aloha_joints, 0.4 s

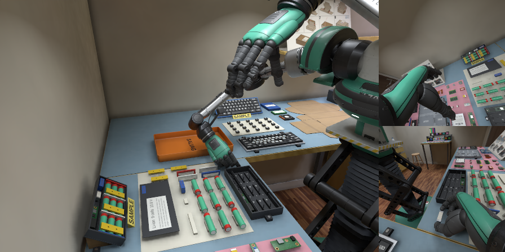R joints 43 65 -60 82 121 -85 -59, 336 -292 14, -61 14 -78, 25 97 -2, 20, tips 14 22 124, 15 71 125, 7 43 73, -10 41 63, -21 40 57. L joints 97 13 -56 91 53 -110 60, 519 -9 408, 0 0 -100, -100 0 0, 96, tips 15 12 123, 21 -106 124, 4 -106 125, -13 -107 122, -28 -104 102. Torso joints 260. Base. Camera 833 347 531, -39 -82 -41, -90 44 -3
[1.692, 0.232, -0.974, 1.587, 0.917, -1.928, 1.041, 1.00, 0.015, 0.012, 0.123, 0.021, -0.106, 0.124, 0.004, -0.106, 0.125, -0.013, -0.107, 0.122, -0.028, -0.104, 0.102, 0.749, 1.128, -1.042, 1.428, 2.119, -1.477, -1.033, 0.21, 0.014, 0.022, 0.124, 0.015, 0.071, 0.125, 0.007, 0.043, 0.073, -0.010, 0.041, 0.063, -0.021, 0.040, 0.057, 0.260, 0.000, 0.000, 0.000]

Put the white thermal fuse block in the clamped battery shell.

[1.692, 0.233, -0.974, 1.588, 0.917, -1.928, 1.042, 1.00, 0.015, 0.012, 0.123, 0.021, -0.106, 0.124, 0.004, -0.106, 0.125, -0.013, -0.107, 0.122, -0.028, -0.104, 0.102, 0.656, 1.362, -0.989, 1.776, 2.052, -1.149, -1.101, 0.21, 0.015, 0.022, 0.124, 0.015, 0.072, 0.125, 0.006, 0.043, 0.074, -0.010, 0.040, 0.065, -0.021, 0.040, 0.058, 0.260, 0.000, 0.000, 0.000]
